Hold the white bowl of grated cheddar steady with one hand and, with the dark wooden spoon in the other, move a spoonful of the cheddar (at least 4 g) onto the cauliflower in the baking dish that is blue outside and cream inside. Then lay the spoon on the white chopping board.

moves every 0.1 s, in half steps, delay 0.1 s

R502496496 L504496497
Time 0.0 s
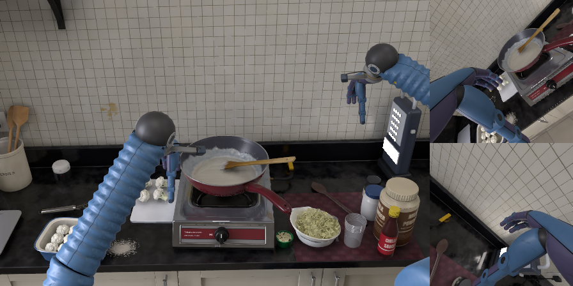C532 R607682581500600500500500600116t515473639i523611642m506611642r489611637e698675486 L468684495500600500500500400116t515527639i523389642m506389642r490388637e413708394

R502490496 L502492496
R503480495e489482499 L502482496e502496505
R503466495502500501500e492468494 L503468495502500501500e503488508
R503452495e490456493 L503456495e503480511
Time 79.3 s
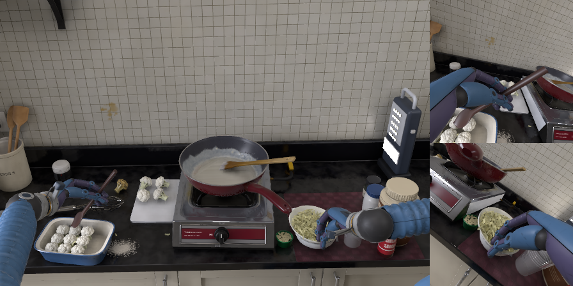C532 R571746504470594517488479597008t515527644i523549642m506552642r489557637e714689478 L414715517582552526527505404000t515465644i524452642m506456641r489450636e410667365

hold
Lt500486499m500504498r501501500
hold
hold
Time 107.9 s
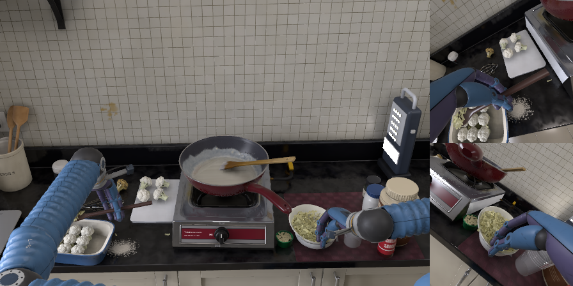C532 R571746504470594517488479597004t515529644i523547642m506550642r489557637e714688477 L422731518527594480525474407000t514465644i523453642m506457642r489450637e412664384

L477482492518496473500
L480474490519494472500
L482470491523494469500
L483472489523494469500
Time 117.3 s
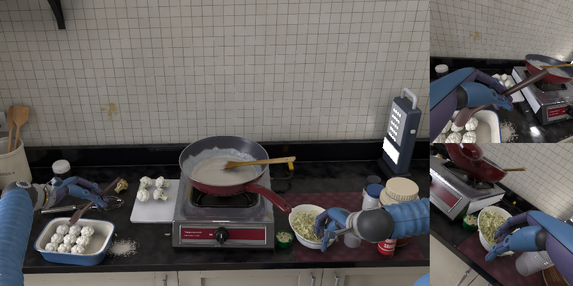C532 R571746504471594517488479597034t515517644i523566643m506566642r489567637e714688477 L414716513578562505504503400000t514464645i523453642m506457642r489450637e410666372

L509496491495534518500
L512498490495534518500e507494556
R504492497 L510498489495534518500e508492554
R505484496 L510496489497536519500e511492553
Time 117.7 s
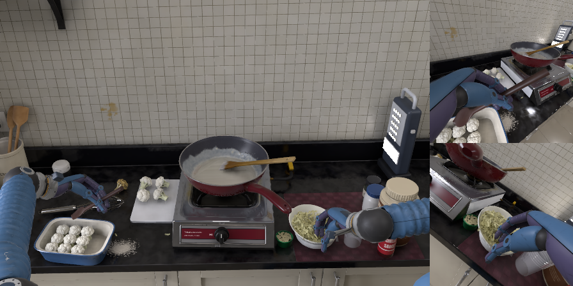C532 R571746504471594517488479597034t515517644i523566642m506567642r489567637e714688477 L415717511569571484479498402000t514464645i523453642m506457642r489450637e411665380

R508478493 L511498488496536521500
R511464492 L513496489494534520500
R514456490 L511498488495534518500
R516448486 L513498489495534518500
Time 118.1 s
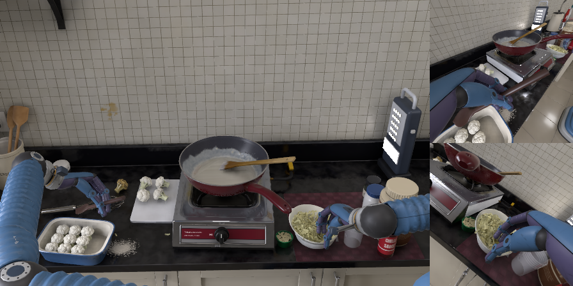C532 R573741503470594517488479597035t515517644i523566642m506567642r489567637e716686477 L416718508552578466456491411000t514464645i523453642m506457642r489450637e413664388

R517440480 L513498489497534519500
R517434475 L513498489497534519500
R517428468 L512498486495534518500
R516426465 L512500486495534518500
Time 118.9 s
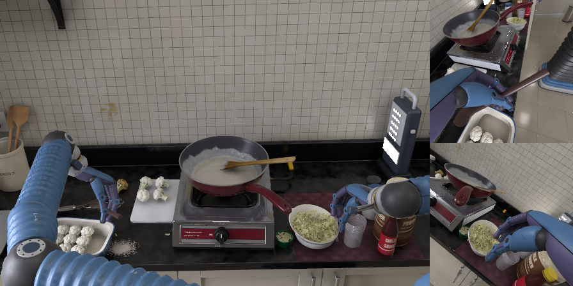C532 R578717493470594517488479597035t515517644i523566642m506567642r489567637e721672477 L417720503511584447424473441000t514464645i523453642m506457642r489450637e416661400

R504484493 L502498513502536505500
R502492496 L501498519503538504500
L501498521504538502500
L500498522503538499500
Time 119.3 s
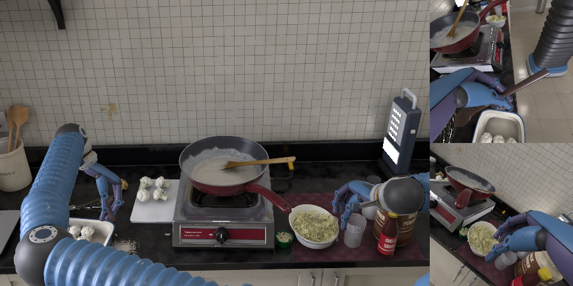C532 R579713491470594517488479597035t515517644i523566642m506567642r489567637e721669477 L417720506491585448411469466000t514464645i523453642m506456642r489450637e419660408

L498498521503538499500
L501498521502538501500e528494551
L499498520504538502500
L499496520504540502500
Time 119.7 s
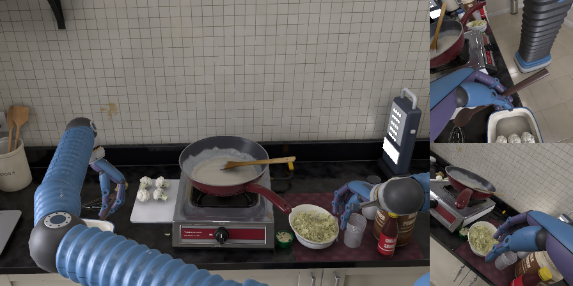C532 R579713491471594517488479597035t515517644i523566642m506567642r489567637e721669477 L415721512478586453405470491000t514464645i523453642m506456642r489450637e423660416

L498498521504540500500
L498496521503538499500
L497498519502538501500
L497498519502538501500
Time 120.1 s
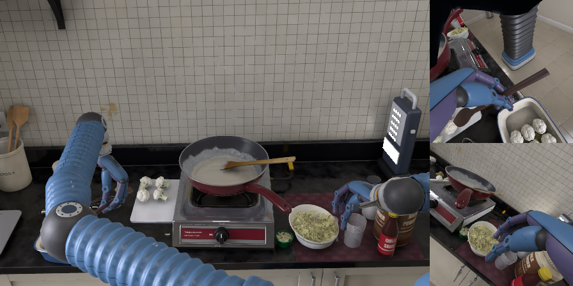C532 R579714491470594517488479597035t515517644i523566642m506567642r489567637e721669477 L413721517466587464406471517000t514464645i523453642m506457642r489450637e426659423

L497498519504538502500e519496533
L499498520504538500500e518492530
L501500523504538500500
L502506526503538499500
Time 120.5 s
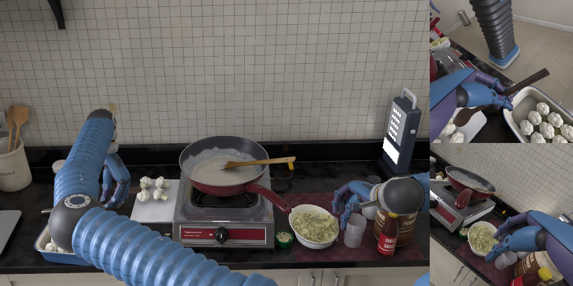C532 R579714491470594517488479597035t515517644i523566642m506567642r489567637e721669477 L412722522458588477414470542000t514464645i523453642m506457642r489450637e429658427

L509514534503538499500
L512522542503538499500
L515528549503538499500
L519530550504538497500
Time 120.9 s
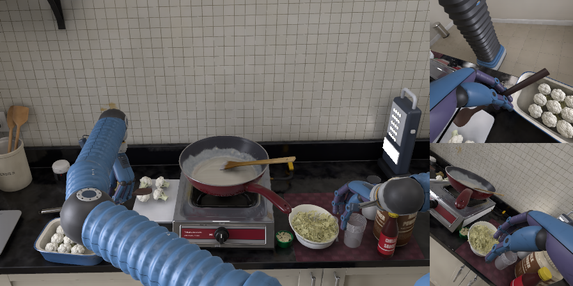C532 R579713491470594517488479597035t515517644i523566642m506567642r489567637e721669477 L413727532454588491429470563000t514464645i523453642m506457642r489450637e433659433

L521532551504538497500
L519532550504538497500e539514550
L519534546504534497500e539514547
L515532535504528497500e532516539
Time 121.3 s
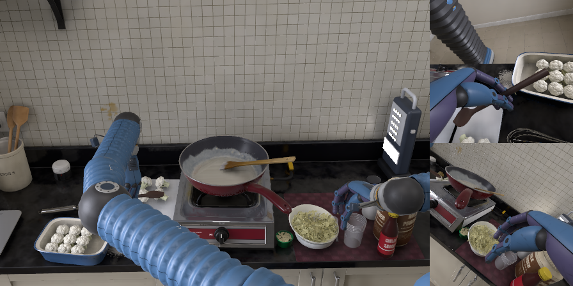C532 R579713491470594517488479597035t515517644i523566642m506567642r489567637e721669477 L416734542455589503446470578000t514464645i523453642m506457642r489450637e439661442

L512532524503518495500
L510530516503512495500
L510530507505506496500
L508530502503502495500
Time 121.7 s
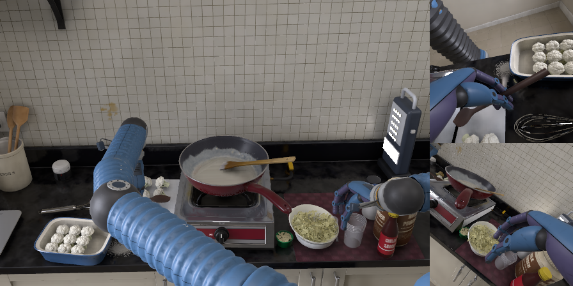C532 R579714491470594517488479597035t515517644i523566642m506567642r489567637e721669477 L419743550460591512457470585000t514464645i523453642m506457642r489450637e444664447

L507530499503500495500
L507530499503500495500
L507526499
L507520499502500496500
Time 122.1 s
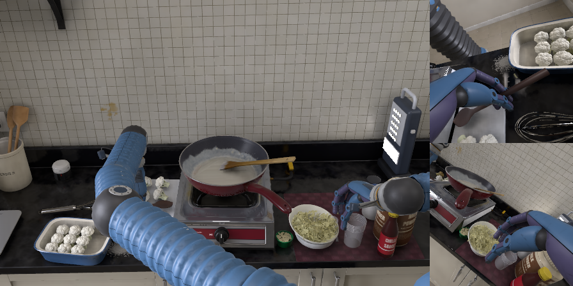C532 R579713491470594517488479597035t515517644i523566642m506567642r489567637e721669477 L420750550463592513456470585000t514464645i523453642m506456642r489450637e444668447

L505514498502500496500
L504506497
L503500499
hold
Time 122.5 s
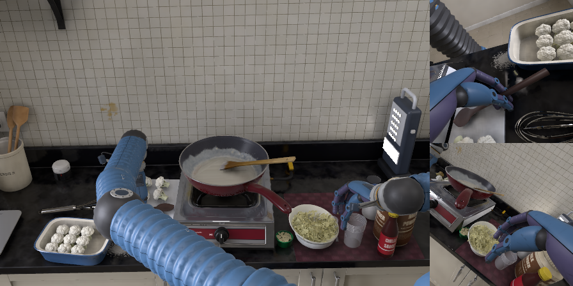C532 R579713491470594517488479597035t515517644i523566642m506567642r489567637e721669477 L421754551465593514456471585000t514464645i523453642m506457642r489450637e445670448

hold
L504494497
hold
L502494496498500499500t501492499i498507497m500502499r500501500
L502494496496500498500t500501500i500501500m500501500r500501500
L504496497493500496500i500499500m500499500r500499500
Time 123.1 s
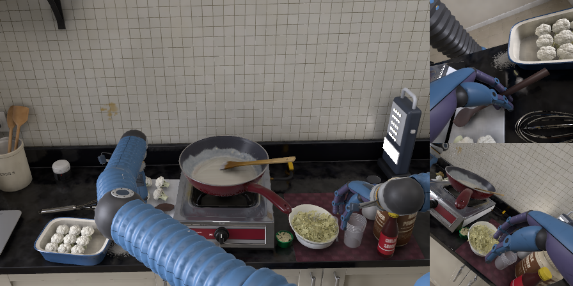C532 R579713491470594517488479597035t515517644i523566642m506567642r489567637e721669477 L420754551465593514456471585000t514465645i523453642m506456642r489450637e445671448

L504496497488500496500
L502496496487500495500t500499500i500499499m500498500r500498500
L503494495487500495500t500501500m500498500r500498500
L503494495486500497500t500505501i500496500m500494500r500495500
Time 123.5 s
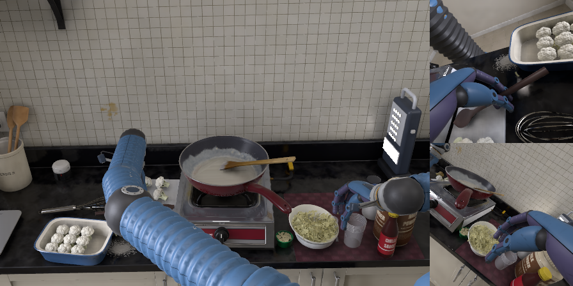C532 R579714491470594517488479597035t515517644i523566642m506567642r489567637e721669477 L421754550469595507455479587000t514467645i524450643m506455642r489449637e449672453

L503494495484500496500t500512500i499490499m500488500r500492500
L503496495485500494500t500515500i499486500m500487500r500489500
L505496496487500495500t500511499i499490500m500488501r500491500
L505502491484500496500t500504499i500496500r500495500e581526556
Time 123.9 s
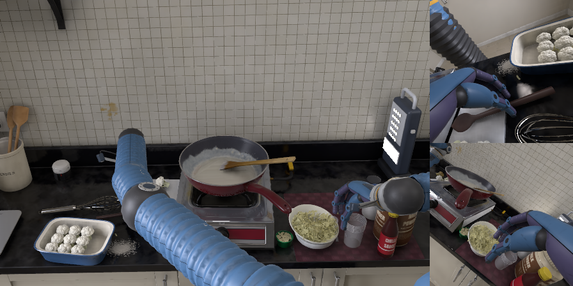C532 R579713491470594517488479597035t515517644i523566642m506567642r489567637e721669477 L421754549473596496454490588019t514477645i523441642m506444642r489440637e457675459

L505500491484500496500r500500501e598526563
L505488496t501498500i500501500r500501500e575520550
L506484492496500500500t500499500r500501500e539510520
L507484483t500499500
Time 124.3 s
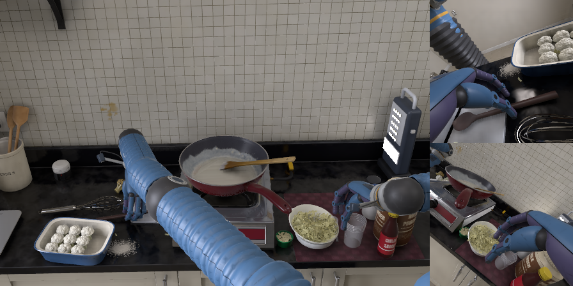C532 R579714491470594517488479597035t515517644i523566642m506567642r489567637e721669477 L421755549476596487454500589028t515481644i523437642m506438642r489436638e469677468

L506486480
L505478482502500501500
L507466486504500502500
L507456490505500503500
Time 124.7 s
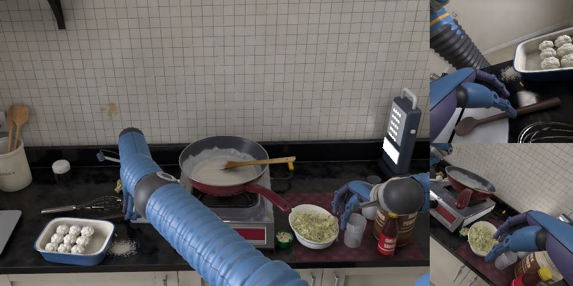C532 R579713491471594517488479597035t515517644i523566642m506567642r489567637e721669477 L422752546475596487454501589027t515480644i523438642m506438642r489437637e464672465

L506450492506500501500
L506442489506500501500
L504428488506500501500e478460482
L505414487506500501500e480452483
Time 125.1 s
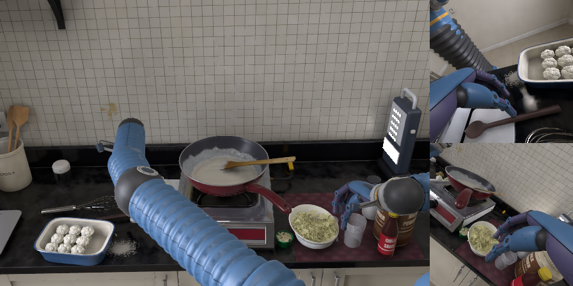C532 R579714491470594517488479597035t515517644i523566642m506567642r489567637e721669477 L423743545474596491455496589027t515480644i523438642m506438642r489437637e455663458

L506402485505498503500e480452478
L507410486504498502500e486462479
L506428489504500500500e492472489
L504454493
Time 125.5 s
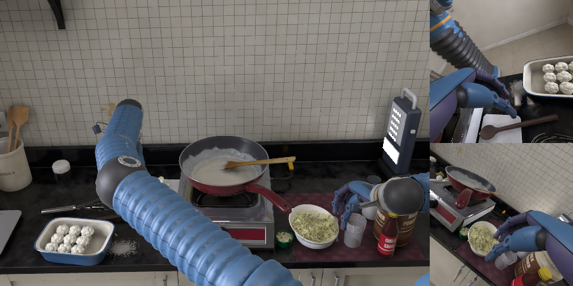C532 R579713491470594517488479597035t515517644i523566642m506567642r489567637e721669477 L423723543472596495454492589027t515480644i523438642m506438642r489437637e448651451

hold
hold
L504496497
L504494497
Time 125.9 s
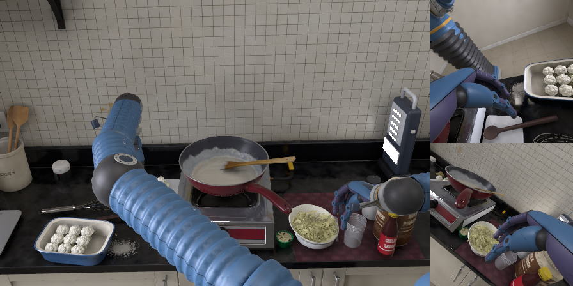C532 R579714491470594517488479597035t515517644i523566642m506567642r489567637e721669477 L423720543473596496454491589027t515480644i523438642m506438642r489437637e447649449

hold
hold
hold
hold
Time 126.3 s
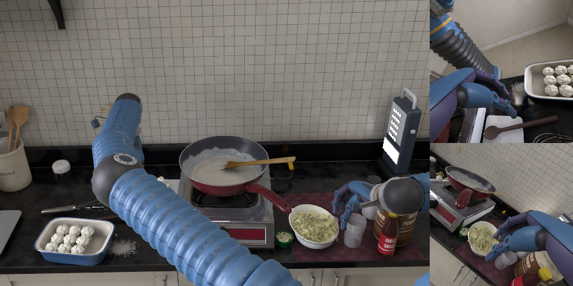C532 R579713491470594517488479597035t515517644i523566642m506567642r489567637e721669477 L423720543473596495454491589027t515480644i523438642m506438642r489437637e447648449

hold
hold
hold
hold
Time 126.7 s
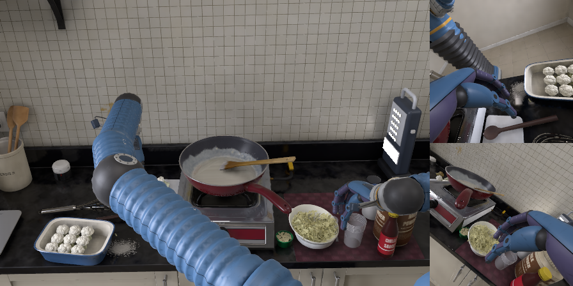C532 R579714491470594517488479597035t515517644i523566642m506567642r489567637e721669477 L424720543473596495454491589027t515480644i523438642m506438642r489437637e447649449

hold
hold
hold
hold
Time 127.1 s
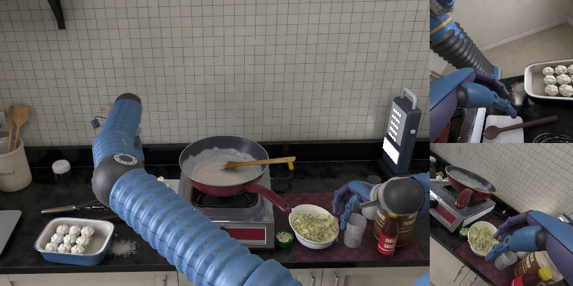C532 R579713491470594517488479597035t515517644i523566642m506567642r489567637e721669477 L424720543473596495454491589027t515480644i523438642m506438642r489437637e447649449

done
